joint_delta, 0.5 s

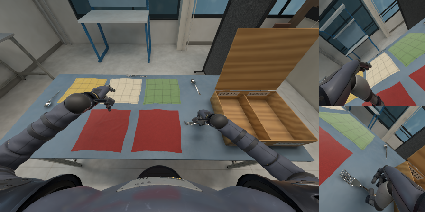R joints 5 49 -33 115 16 -63 49, 458 -266 36, 0 0 -100, 100 -3 0, 6, tips 18 31 105, 18 61 106, 6 43 72, -10 40 64, -21 39 58. L joints 16 59 -26 131 24 -70 51, 500 270 213, 25 0 -97, -97 1 -25, 96, tips 15 12 123, 21 -106 124, 4 -106 125, -13 -107 122, -28 -104 102. Torso joints 794. Base. Head 0 54. Camera 123 0 675, 58 0 -81, 0 -100 0

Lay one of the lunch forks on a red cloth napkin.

R493477476436465558506502t500499501i499503501m500500502r500500502l500500501 L499500500500499501500500 B500500500 E500500
